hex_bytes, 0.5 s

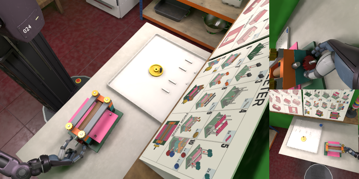R -264 752 166, 48 7 87, 65 64 -41, 52, tips 12 7 105, 20 71 106, 6 72 105, -8 34 54, -18 33 49. Base. Camera 802, -4 88 48, 100 4 0

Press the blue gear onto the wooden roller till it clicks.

8AF77C57963062C6C15CF800800800800800800800800800801808808800800800800800800
